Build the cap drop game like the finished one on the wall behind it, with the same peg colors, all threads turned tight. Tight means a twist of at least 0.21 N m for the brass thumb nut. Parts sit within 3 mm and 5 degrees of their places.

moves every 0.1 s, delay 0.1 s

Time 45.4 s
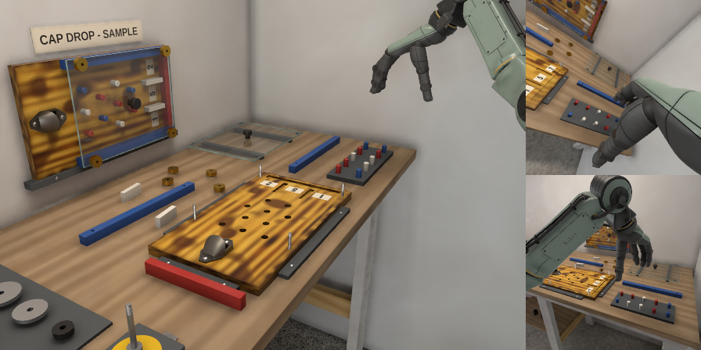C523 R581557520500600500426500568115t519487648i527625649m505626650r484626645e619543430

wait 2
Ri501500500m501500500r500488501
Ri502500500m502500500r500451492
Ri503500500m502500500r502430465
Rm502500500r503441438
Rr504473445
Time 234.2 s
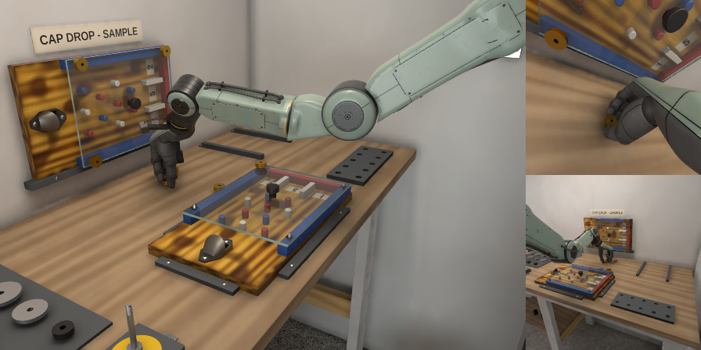C523 R437609505500600500448500586022t520534649i531575650m508575650r487548580e539552456

Rt501516496i499496498m500494497r500500496
R500499500i499494498
R501489499r500500497
R502477498m500494498r500500497
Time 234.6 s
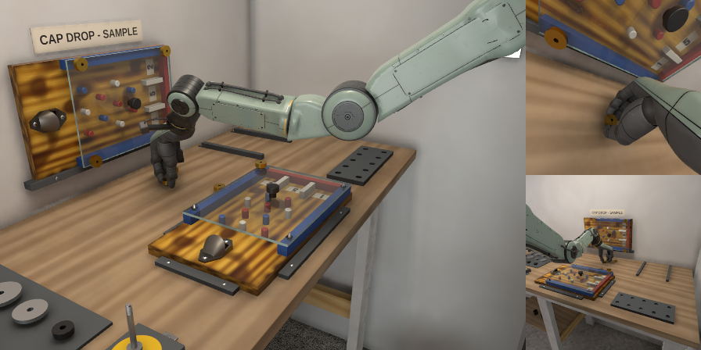C523 R437609505500600500448500586020t520536649i531575650m508575650r487548576e539552456

R506468493500496500500r500500497
R511466486500491500500r500501497
R518473480500487500500r500501497
R521481476500484500500
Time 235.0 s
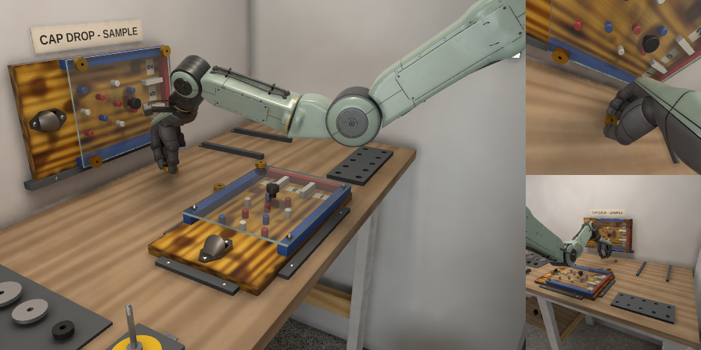C523 R440597502500600500443500582020t520536649i531575650m508575650r486549572e542556455

R524490473499482499500t501513497r500501497
R526495471499481499500
R527498471500480499500
R527500470499480499500r500502499
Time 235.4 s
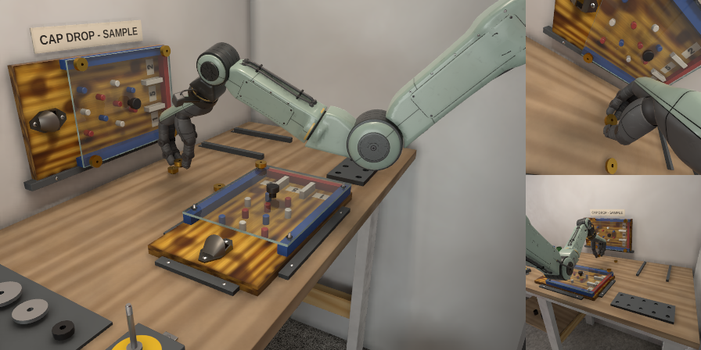C523 R450591490500600500424499565020t520536649i531575650m508575650r486550569e552567451

R526501470499481500500
R526501470499481500500
R527500470499481499500
R527500470499481499500
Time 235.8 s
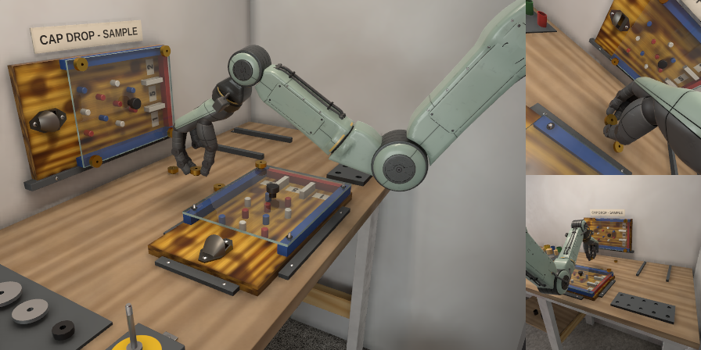C523 R462591477499600501408499540020t520536649i531575650m508575650r486552568e564576448

R527501470499480499500
R526501470499480499500
R526501470499481499500
R527500470499481499500
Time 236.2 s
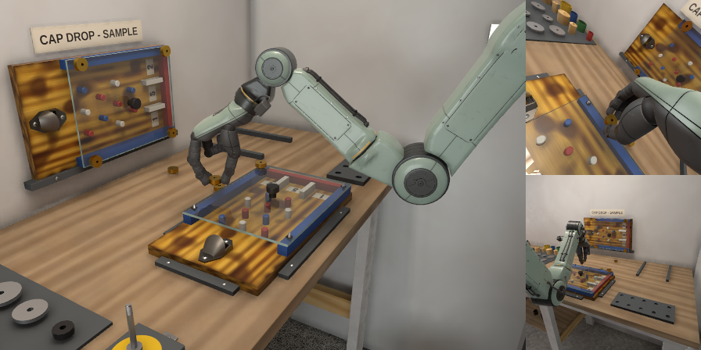C523 R473591464499600500401499512020t520536649i531575650m508575650r486552568e573581445

R527500470499481500500
R527501470500481500500
R526501470500481499500
R526500470499480499500
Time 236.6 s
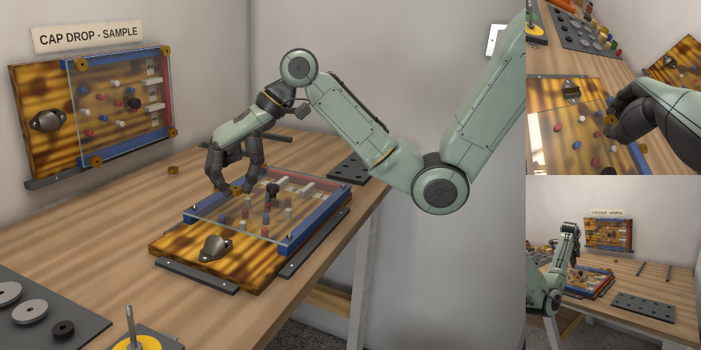C523 R485591451499600501401499483020t520536649i531575650m508575650r486552568e581585442

R526500469499480499500
R526500469499481499500
R527501470499481499500
R526501470499481499500
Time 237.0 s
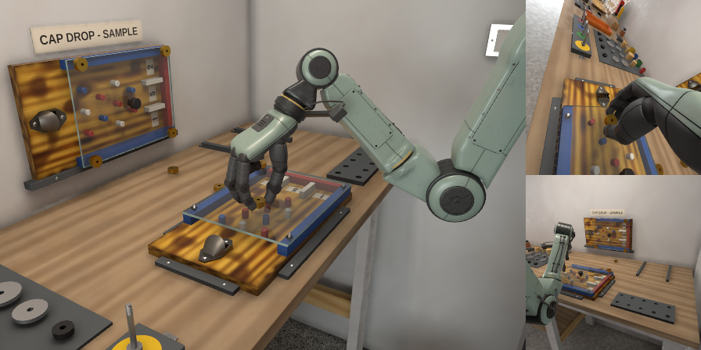C523 R497591438499600501410499456020t520536649i531575650m508575650r486552568e587587439

R524500472499482499500
R521501475499484499500
R515507483499490499500
R507512492
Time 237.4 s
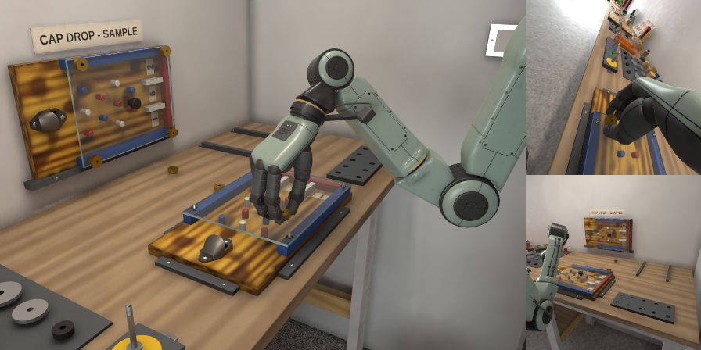C523 R507591426500600500425500434020t520536649i531575650m508575650r486552568e592588437

R503509497499499500500
R501503499
hold
hold
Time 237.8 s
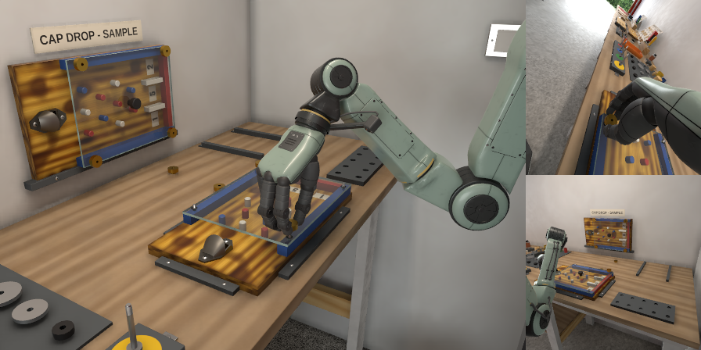C523 R509594423500600499428499431020t520536649i531575650m508575650r486552568e595589436

R499502500501500500500
R499503500502500500500
R500504499
R500504499
R500504500
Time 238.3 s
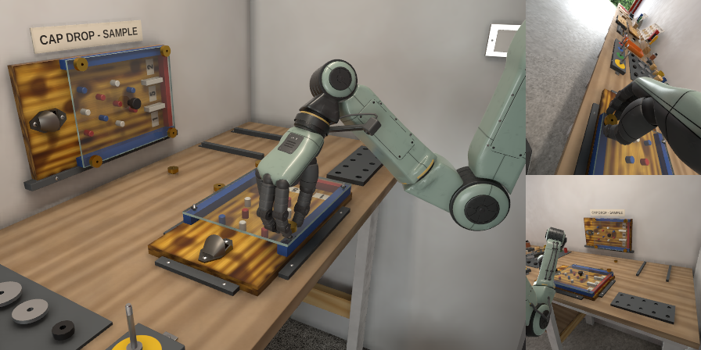C523 R509596423500600501428500431020t520536649i531575650m508575650r486552568e596589436

hold
hold
hold
R500501500
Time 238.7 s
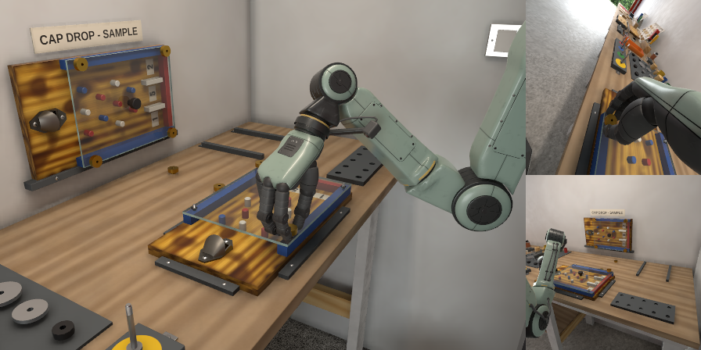C523 R509597423500600501428500431020t520536649i531575650m508575650r486552568e597589436

R500502500500501500500
R500501500500508500500
R500501500500515500500
R500501500500519500500
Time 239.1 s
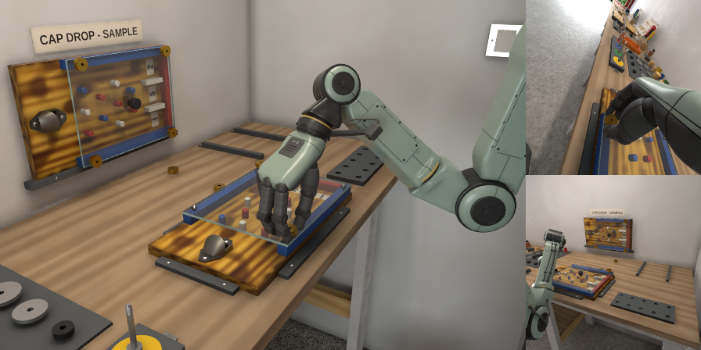C523 R509597423500600501422500437020t520536649i531575649m508575650r486552568e598589435

R500501500500520500500
R500501500500519500500
R500501500500518500500t501510498i499495499m500495498
R500500500500511500500t500503499i500498499m500498499
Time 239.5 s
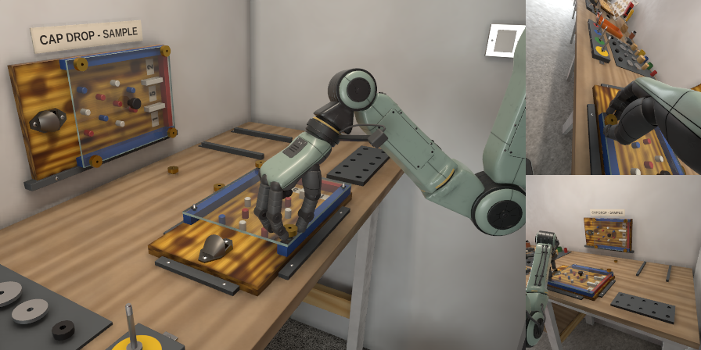C523 R509597423500600501408501462020t519536649i531575649m508575650r486552568e604590433

Rt500499500i500501500m500501500
hold
Ri500501500m500501500
R500500500500494500500t500499500i500501500m500501500
R500500500500488500500t500497500i500503500m500503500
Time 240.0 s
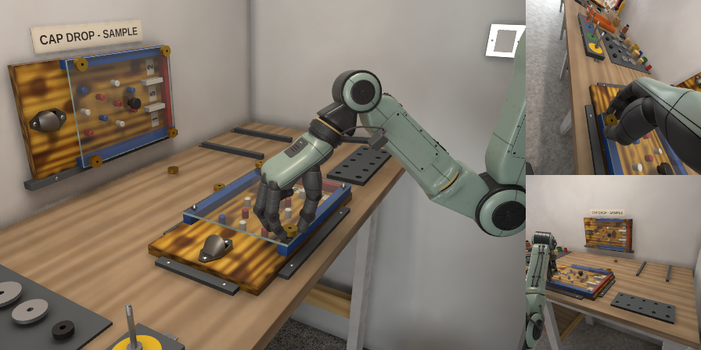C523 R509597423500600501405501468024t519534649i531576649m509576650r486552568e605590433

R499500500500486500500t500493500i500507500m500508500r500498503
R499500500500486500500t500495500i500507500m500507500r500497507
R499500500499486500500i500504500m500504500r500497508
R499500500499485500500r500499507
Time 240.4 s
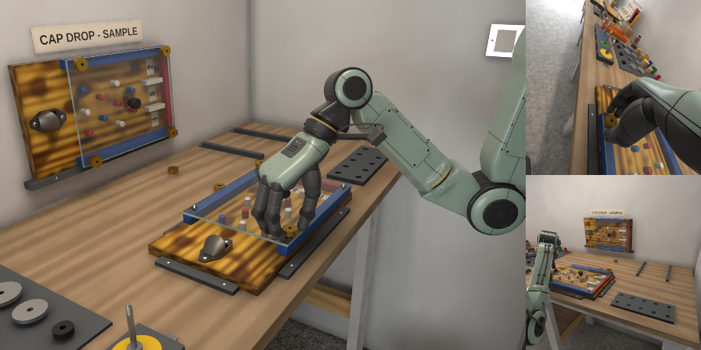C523 R509597423500600501413501450036t519528649i531583649m509583650r487550571e602590434

R499499500500486500500r500500505
R500500500500487500500r500500503
R500500500499492500500t500501500
hold
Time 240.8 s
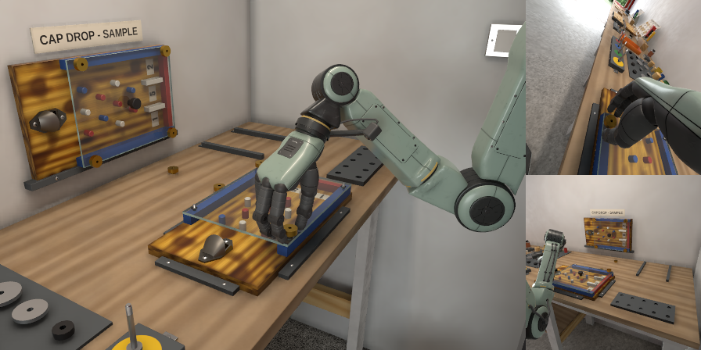C523 R509597423500600501426500433037t519528649i531584649m509584650r486549579e597589435

Rr500500501
hold
R499500499
R497500497499500501500
R496500493498500502500
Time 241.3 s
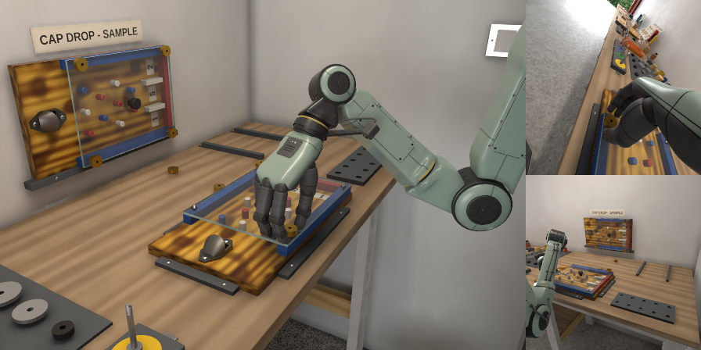C523 R509597423500600500428500431036t519529649i531584649m509584650r487549580e596589436

R499500486498500502500
R501500479
R494500478t503506499
R484499483t502510498
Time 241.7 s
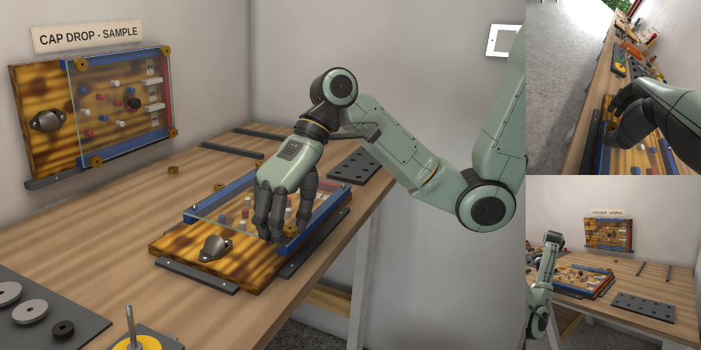C523 R508597418498600498428497431044t518521650i531584649m509584650r487549580e598589435

R478499495t500511498
R478500507t497509498
R485500517t494504499
R496500523t494500500
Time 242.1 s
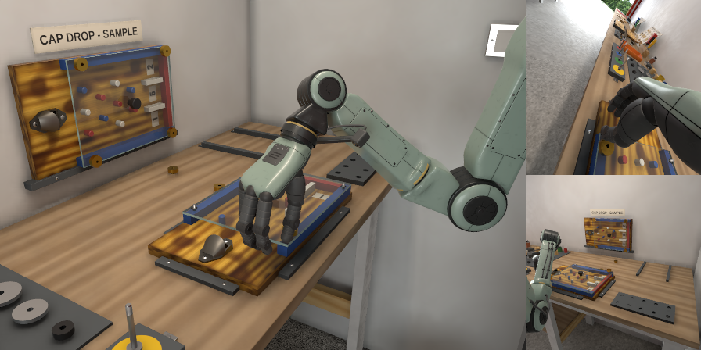C523 R501597414498600498428497431032t524533648i531584649m509584650r487549580e592588434

R508500521t495496501
R517501514t496493502
R522501502t499490502
R522501491t503489502
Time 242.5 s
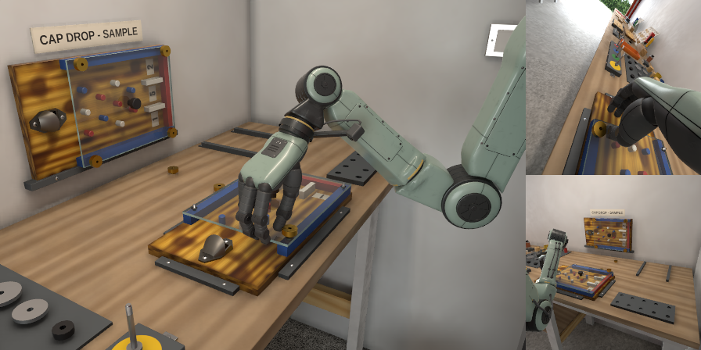C523 R502597422497600497428496431027t514538646i531584649m509584650r487549580e593588436

R514501481t508491502
R502501477t511498501
R489500480t511506501
R479500488t507511500
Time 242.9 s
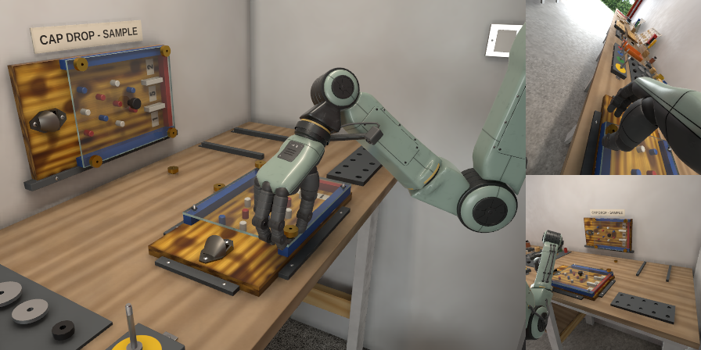C523 R508597416497600498428496431048t517517649i531584649m509584650r487549580e598589434

R477500502t501513499
R481500514t497511498
R491500521t494505499
R502500523t492499500
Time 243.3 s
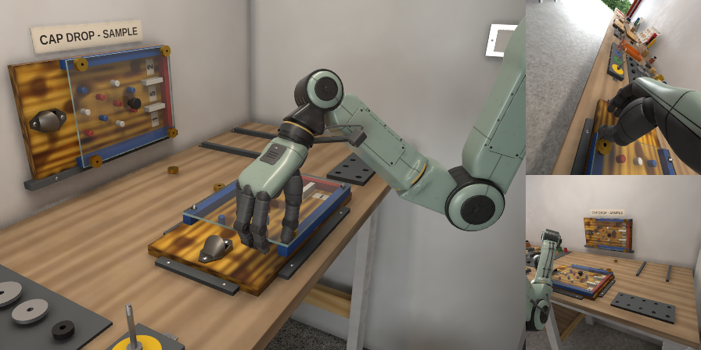C523 R500597415498600497428497431032t529533648i531584649m509584650r487549580e591588435

R514501518t491494501
R522502509t492489502
R523501496t497486503
R519501485t503484503
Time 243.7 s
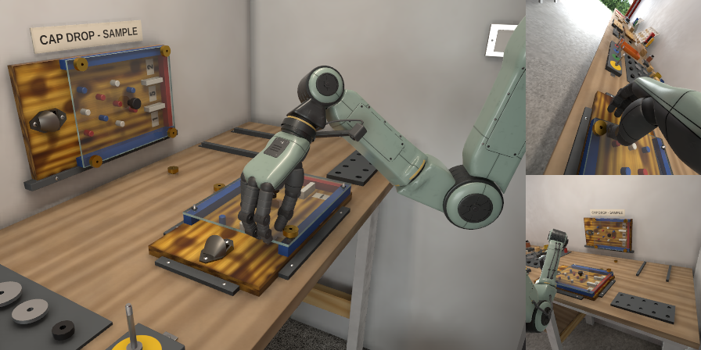C523 R503597422497600497428496431025t514540646i531584649m509584650r487549580e594589436

R508501478t508490502
R495501477t512500501
R483501485t511508500
R477500495t507514499
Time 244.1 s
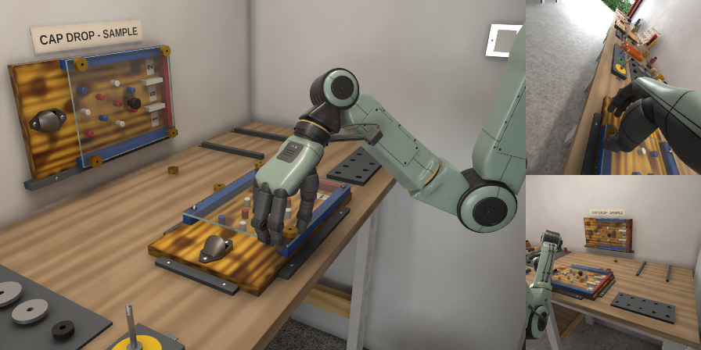C523 R507597415498600498428497431052t516513649i531584649m509584650r487549580e597589434

R478500508t500517499
R485500518t496515499
R496500523t488511499
R508501523t488501500
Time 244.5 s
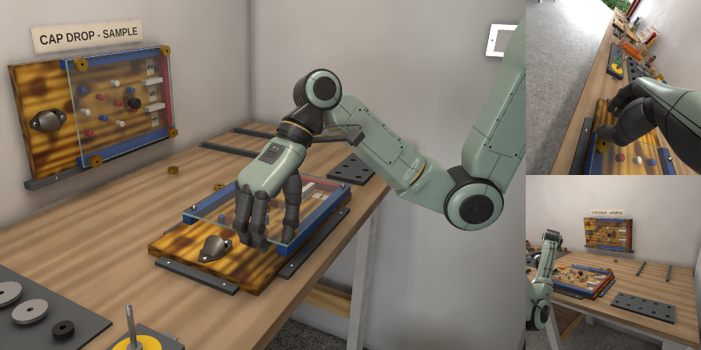C523 R500597416498600497427497431031t531534648i531584649m509584650r487549580e591588435

R518501514t489493501
R524501502t492487502
R521501489t498483503
R514502480t503482504
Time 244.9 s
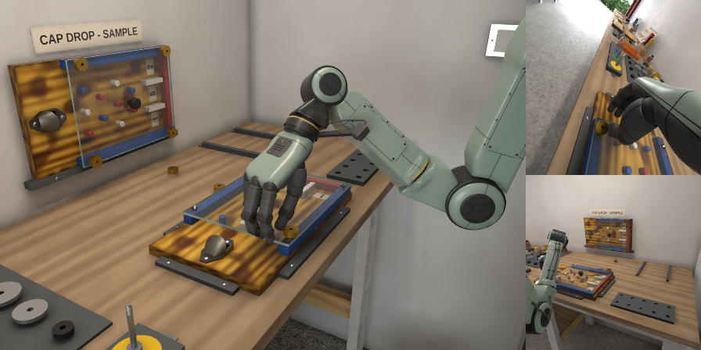C523 R504597422497600497428496431022t511543645i531584649m509584650r487549580e595589436

R502504478t512485504
R491507480t517491504
R483508490t522499503
R480508500t525510503
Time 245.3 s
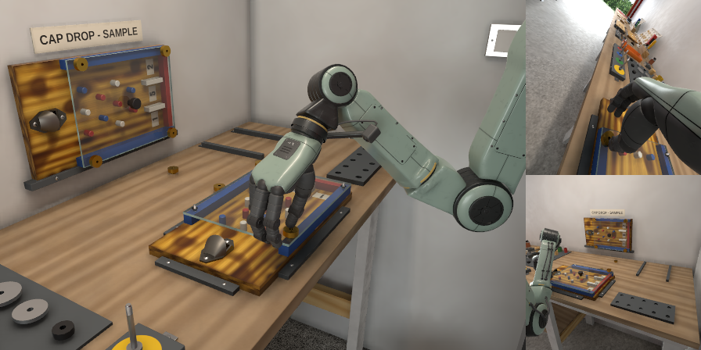C523 R505595415497600499428497431050t501515647i531584649m509584650r487549580e595589434

R485508510t525519501
R493508517t520527500
R504509517t514530498
R513510513t508529497
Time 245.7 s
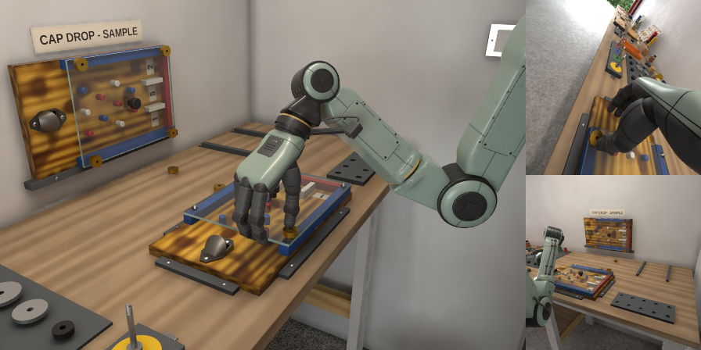C523 R500595419499600500428499431054t525511650i531584649m509584650r487549580e588587436

R521510507t505525496
R523510501t503519497
R516509498t502511498
Rt501504500
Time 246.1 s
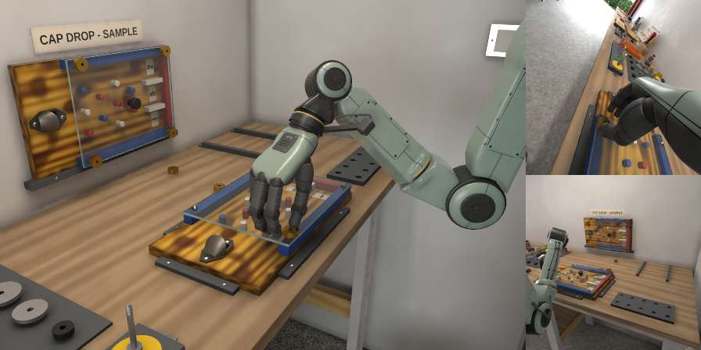C523 R507595423498600499428497431026t526539646i531584649m509584650r487549580e595589436

Rt502499501
Rt502495502
R501506498t501493502
R501500498t501490503
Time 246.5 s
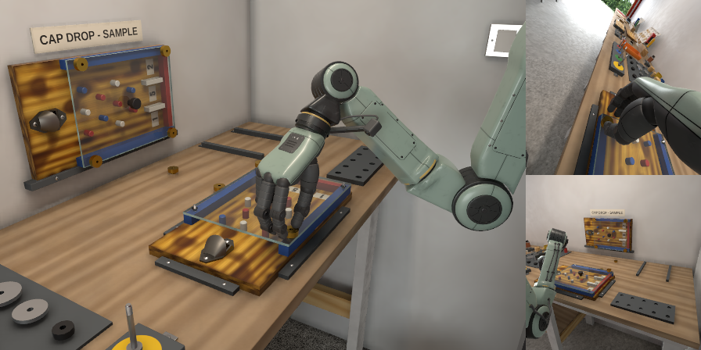C523 R509595423497600498428497431023t523541646i531584649m509584650r487549580e597589436

R501495499t501488503
R501501500t499488502
R501510501t497494500
R501510501t496498500
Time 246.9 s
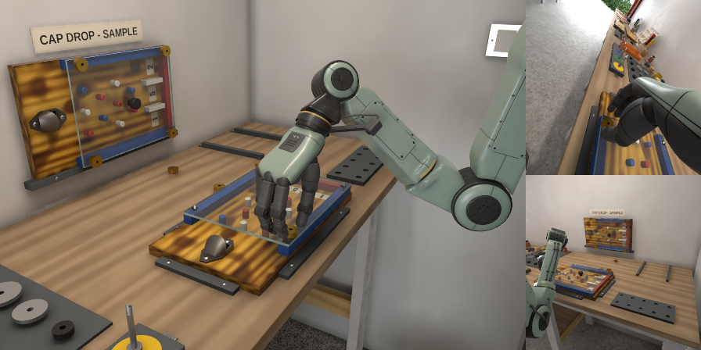C523 R509596423498600498428497431036t523529649i531584649m509584650r487549580e597589436

hold
R499500500
hold
R500500500
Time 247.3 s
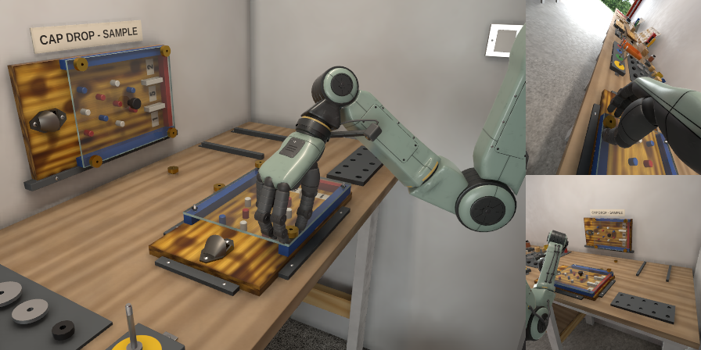C523 R509597423498600497428496431037t520528649i531584649m509584650r487549580e598589436

hold
R499500498
R496500495
R496500490
R500500483
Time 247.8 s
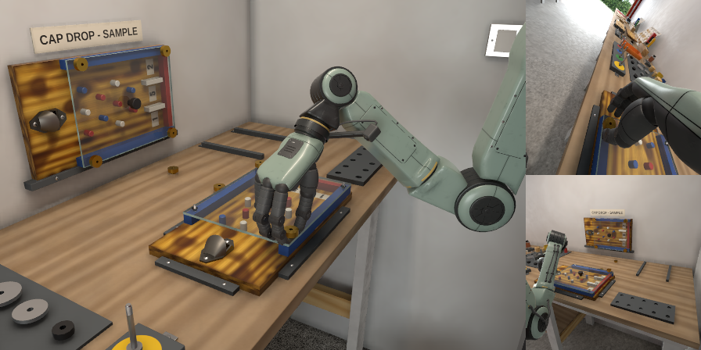C523 R508597421498600497428497431039t519526649i531584649m509584650r487549580e598589436

R499500479t501505499
R491500479t502509499
R482500487t501511498
R477499499t499510498
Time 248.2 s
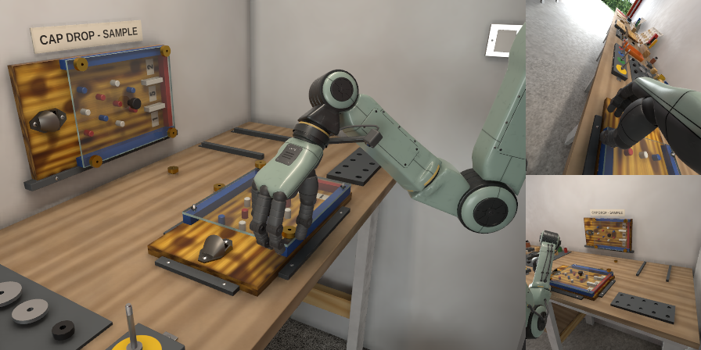C523 R506597414498600498428497431041t522524649i531584649m509584650r487549580e597589434

R480500510t496508498
R488500519t494502499
R499500522t494499500
R510500520t495495501
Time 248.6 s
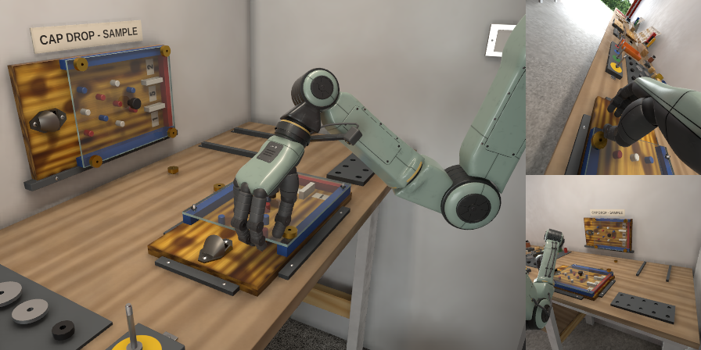C523 R499597418498600497428496431028t521537646i531584649m509584650r487549580e591588435

R518501511t497492502
R522501500t500490503
R520501490t504489503
R513501481t508492502
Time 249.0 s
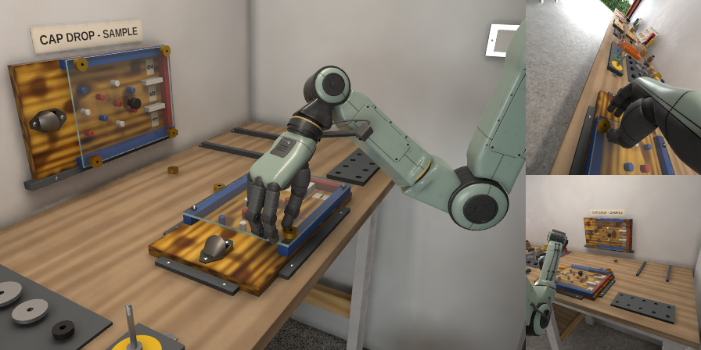C523 R506597422497600497428496431036t511529648i531584649m509584650r487549580e595589436

R502501478t511499501
R490501480t510505500
R480501487t507511499
R474500497t501512498
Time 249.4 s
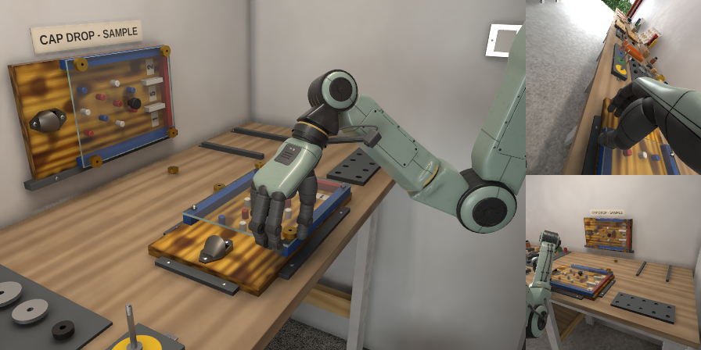C523 R506597414498600498428497431047t525518650i531584649m509584650r487549580e597589434

R476499510t496512498
R486500524t494507499
R501500527t495501500
R516500523t496498501
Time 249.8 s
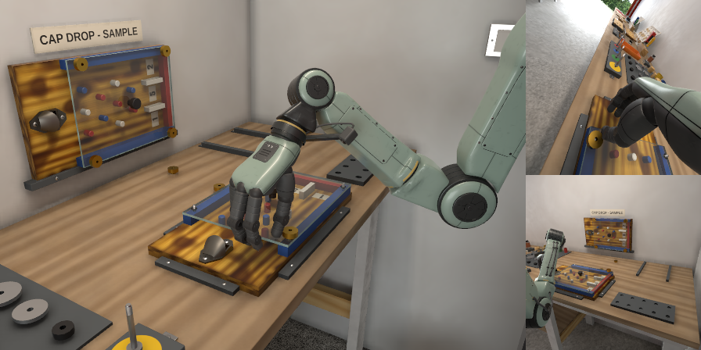C523 R498597419498600497428497431033t523532648i531584649m509584650r487549580e589588435

R525500513t497496501
R527500501
R521500496
hold
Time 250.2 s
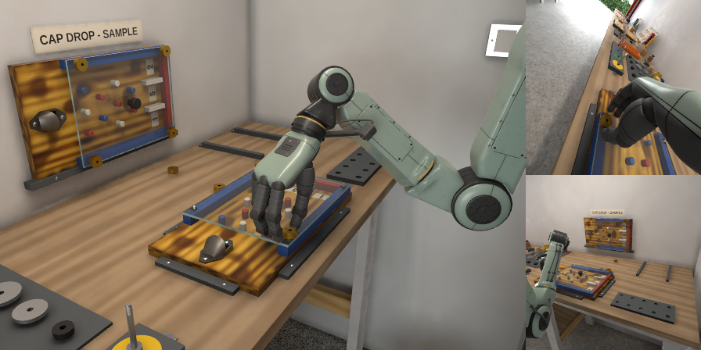C523 R508597423497600497428496431036t519529649i531584649m509584650r487549580e597589436

R502500499
hold
hold
R496500496
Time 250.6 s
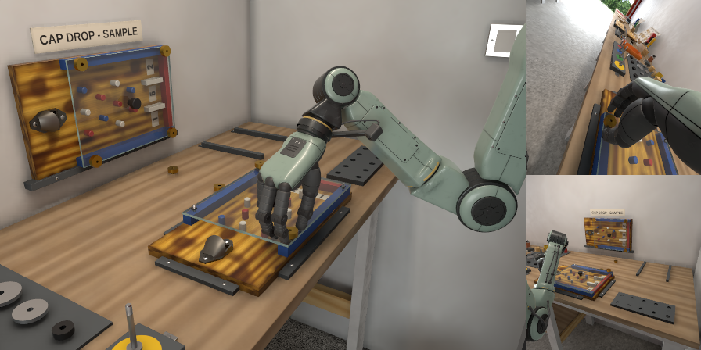C523 R509597423497600497428496431036t519529649i531584649m509584650r487549580e599590436

R494500492
R497500486
R500499480
R495499479t501505499
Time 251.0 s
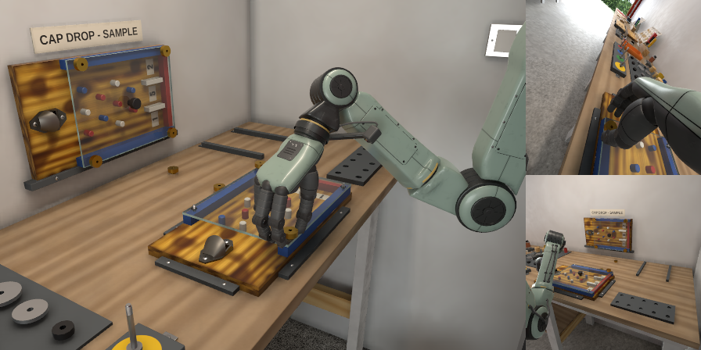C523 R508597419498600498428497431042t518523649i531584649m509584650r487549580e598589435

R486500483t502509499
R479500493t499511498
R477500504t496512498
R483500515t493507498
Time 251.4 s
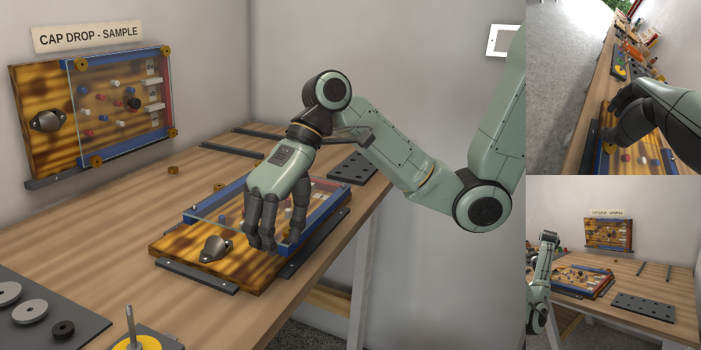C523 R503597413498600498428497431035t526530648i531584649m509584650r487549580e595589434

R493500521t494502499
R505500520t496498500
R515500515t499495501
R520500505t501494502
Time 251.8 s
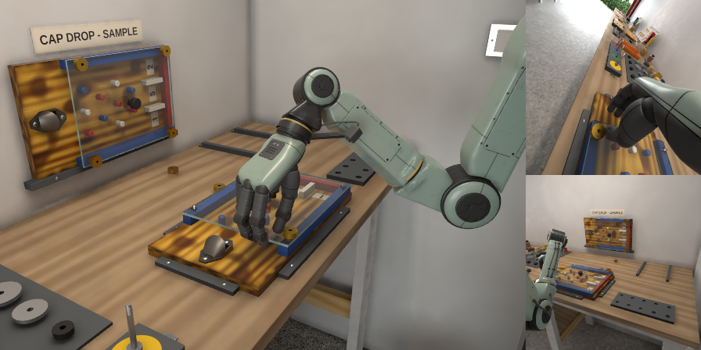C523 R501597421497600497428496431028t516537646i531584649m509584650r487549580e591588436

R522501496t503489503
R518501486t507486504
R512501478t509485504
R501504476t519487504
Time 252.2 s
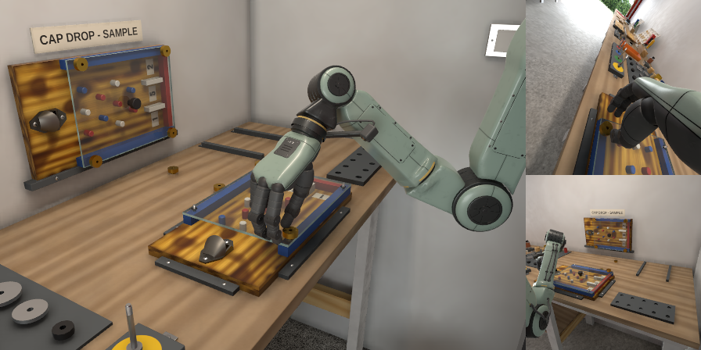C523 R507596419496600498428496431032t503533646i531584649m509584650r487549580e597589435

R489507480t521491503
R480507489t526499503
R477507498t526510502
R484507511t528520501
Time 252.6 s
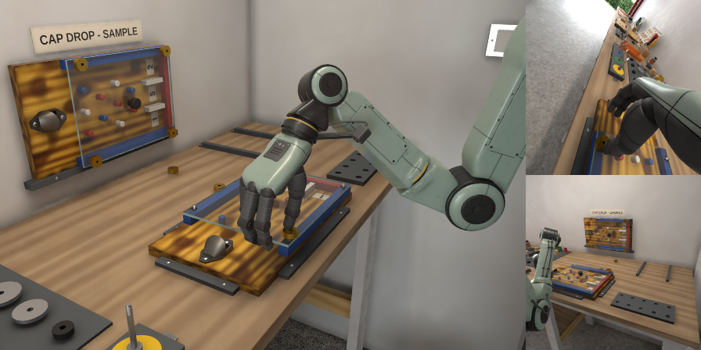C523 R501595415498600500428498430059t510506648i531584649m509584650r487549580e592588434

R493508520t522529499
R506508521t515531498
R519509516t510529496
R525509506t506523496
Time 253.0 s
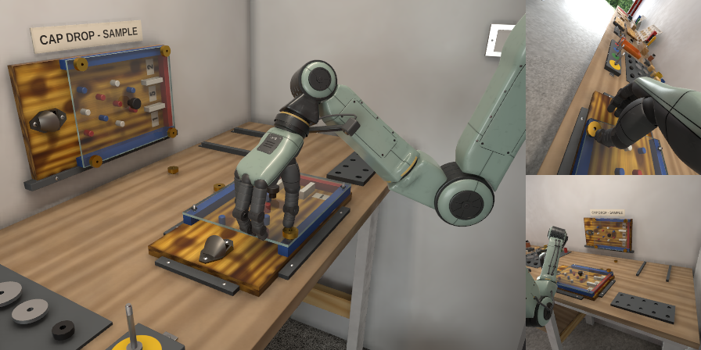C523 R501595423499600499428499430040t531525649i531584649m509584650r487549580e588587437

R526508495t504513497
R519506492t504505500
Rt504499501
Rt503494503
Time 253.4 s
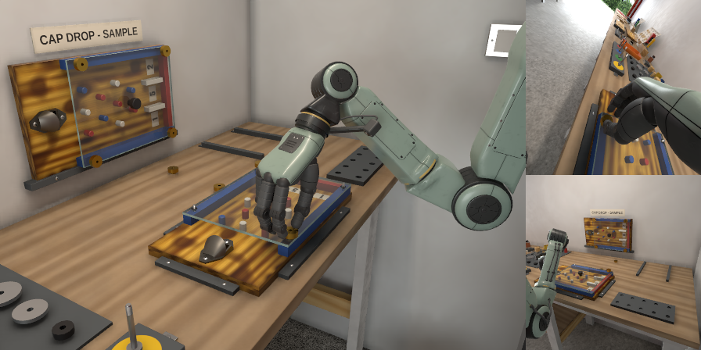C523 R509596424497600498428497431021t525544645i531584649m509584650r487549580e597589436

Rt503491503
R501506498t502488503
R502500498t501486503
R502495498t500483504
